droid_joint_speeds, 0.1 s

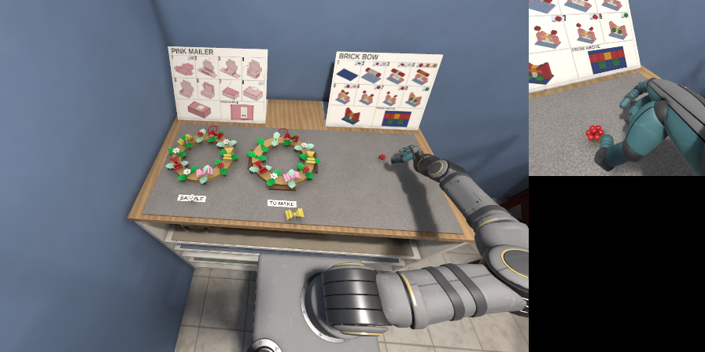R joints 89 74 70 87 -54 17 38, 561 -302 912, 50 50 -70, 70 -71 0, 29, tips 13 11 90, 13 68 91, 5 37 62. Torso joints 541. Base. Camera 12 162 1503, 58 3 -81, 6 -100 0

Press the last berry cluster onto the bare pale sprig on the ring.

[-0.31, -0.29, -0.12, -0.22, -0.11, 0.37, -0.08, 0.70, 0.005, 0.055, 0.002, 0.000, -0.051, 0.000, 0.000, 0.000, 0.000, 0.001, 0.000, 0.000, 0.00]
